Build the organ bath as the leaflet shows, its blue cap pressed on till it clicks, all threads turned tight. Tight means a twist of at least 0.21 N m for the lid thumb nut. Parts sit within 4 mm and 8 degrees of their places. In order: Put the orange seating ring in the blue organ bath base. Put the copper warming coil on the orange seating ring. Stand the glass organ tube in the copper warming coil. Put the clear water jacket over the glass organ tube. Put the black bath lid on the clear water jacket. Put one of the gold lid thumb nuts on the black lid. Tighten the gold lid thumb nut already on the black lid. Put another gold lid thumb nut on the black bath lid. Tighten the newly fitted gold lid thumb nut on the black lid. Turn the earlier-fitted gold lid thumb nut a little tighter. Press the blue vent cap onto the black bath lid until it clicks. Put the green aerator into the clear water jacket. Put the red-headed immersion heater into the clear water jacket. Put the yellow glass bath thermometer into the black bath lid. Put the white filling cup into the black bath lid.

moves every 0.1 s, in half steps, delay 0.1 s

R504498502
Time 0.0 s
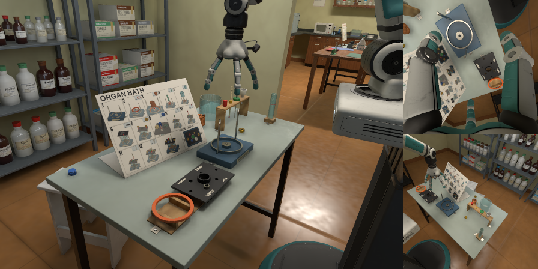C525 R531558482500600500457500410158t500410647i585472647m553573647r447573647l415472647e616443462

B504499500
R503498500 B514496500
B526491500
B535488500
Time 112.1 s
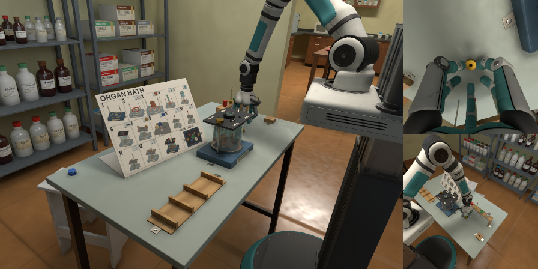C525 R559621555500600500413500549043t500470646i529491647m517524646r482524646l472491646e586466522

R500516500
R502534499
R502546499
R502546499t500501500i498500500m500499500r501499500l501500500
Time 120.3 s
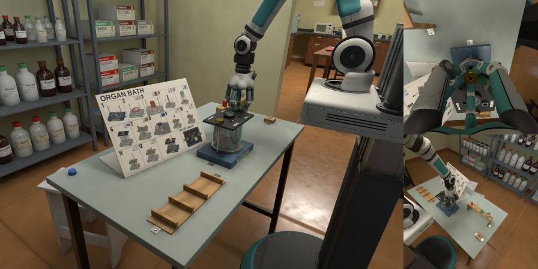C525 R547592517500600500474500403024t500480645i518494646m512516645r488516646l481494645e597446489

R502498503500610500500
R502498503500608500500
R502498503500608500500
R502498503500608500500
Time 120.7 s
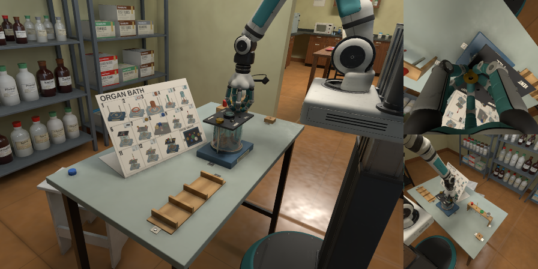C525 R547592517500600500413500451024t500480645i519494646m513516645r488516646l482494645e597446489

R502498503500610500500
R502498503501610502500
R502498503501608502500
R502498503500608500500
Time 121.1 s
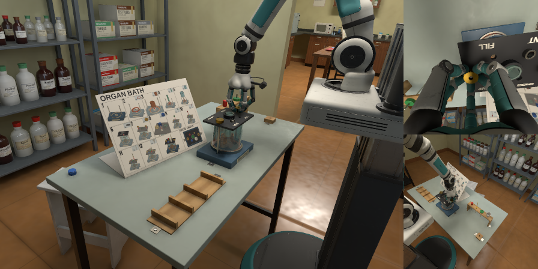C525 R547592517500600501404500528024t500480646i519494646m513516645r489516645l482494645e597446489

R502498503500610500500
R502498503501610502500
R502498503501608502500
R502498503500608500500
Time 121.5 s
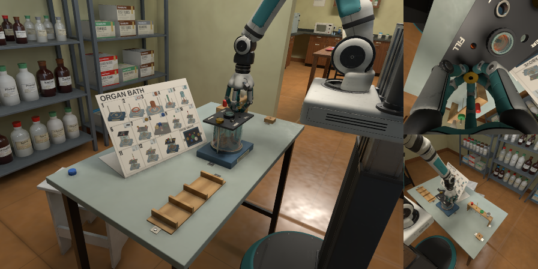C525 R547593517500600500453500588024t500480646i519494646m513516645r489516645l482493645e597446489

R502498503500608500500
R502498503501610502500
R502498503501610502500
R502498503500608500500
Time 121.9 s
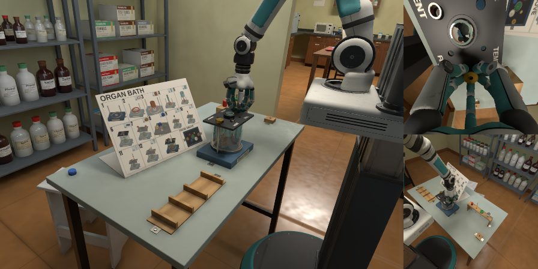C525 R547593517500600500531500595024t500480646i519494646m513516645r488516645l482493645e597446489

R502498503500608500500
R502498503500610500500
R502498503501610502500
R502498503500608500500
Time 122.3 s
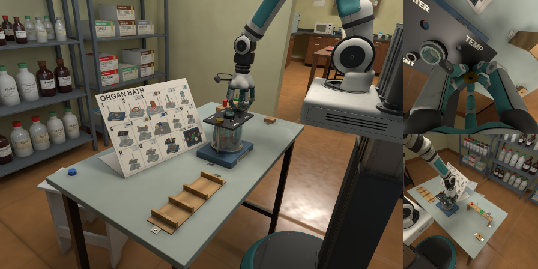C525 R547593518500600500590500544024t500480646i518494646m512516645r488516645l481493645e597446489

R502498503500608500500
R502498503500608500500t500511494i490505494m494490494
R502496503500580500500
R502496503500538500500
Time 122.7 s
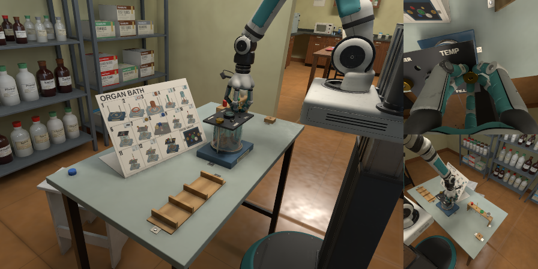C525 R547593518500600499597500474024t500480646i518494645m512516645r488516645l481493645e597446489

hold
hold
Ri491504495
R501498502500496500500t500505498i496502498m497495498r503494498l505502498
R501498502500492500500t500499500i500500501m500500501r500500501l500500501
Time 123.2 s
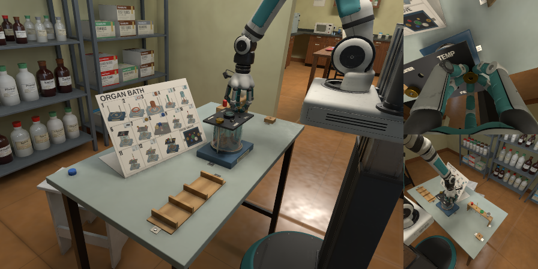C525 R547593518500600499595500470024t500480645i518495645m512516645r488516646l481493645e596446489

R502498503500490500500i501500500m501500500r500501500l499500500
R504498502501484502500m501500499r500500499
R503498500501450502500t500499500i501499499m501500499r500501499l499500499
R503498500500414500500m501501499r500501499l499500499
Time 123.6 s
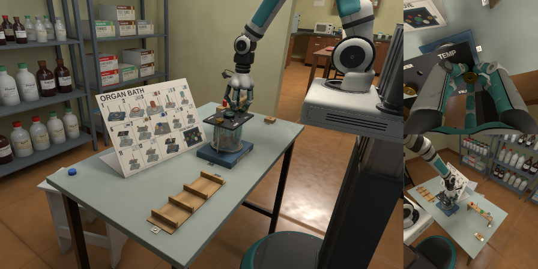C525 R547592518500600500598500481028t500478646i519495646m513518646r486517646l479492646e597446489

R503500500500396500500i501499500
R503500500500392500500
R503498500500392500500
R503498500500392500500
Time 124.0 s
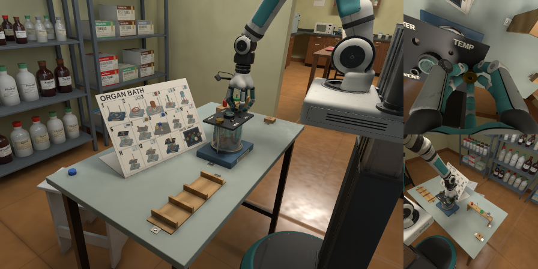C525 R547593518500600500584500554030t500477646i520494646m513518645r486518646l478492645e597446489

R503498500500392500500
R503498500500392500500
R503498500500392500500
R503500500500392500500t500500499
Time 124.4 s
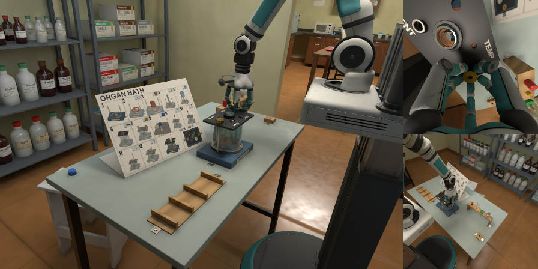C525 R547592518500600500510500599030t500477646i521494646m513519645r486518645l478492645e597446489

R503500500500394500500
R503498500500394500500
R503498500500392500500
R503498500500392500500t500501500
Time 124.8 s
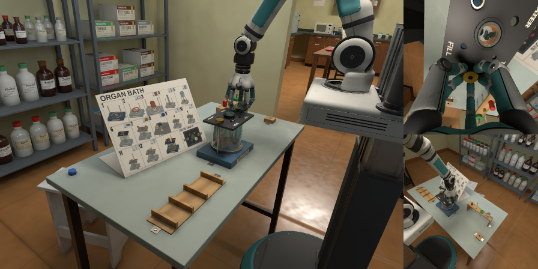C525 R547592518500600501436499577030t500477645i521493646m513519645r486518645l478492645e597446489

R503498500500392500500
R503498500500392500500
R503500500500392500500
R503500500500392500500
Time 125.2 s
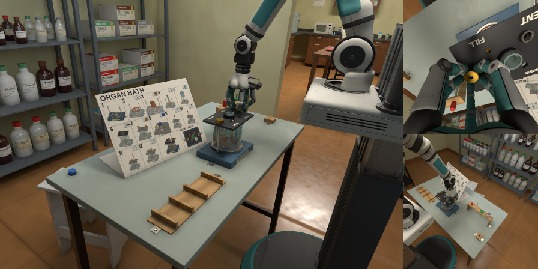C525 R547592518500600500402500518030t500477645i521493646m513519645r486518645l478492645e597446489

R503498500500394500500
R501498502500394500500i499500499
R501498502500392500500
R503498500500392500500
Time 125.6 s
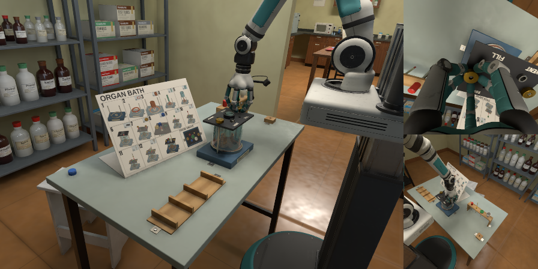C525 R547592518500600500418500443030t500477645i521494646m514519645r486518645l478492645e597446489

R504498502500392500500
R504498502500392500500
R503500500500392500500i499500500
R503500500500392500500m500499500
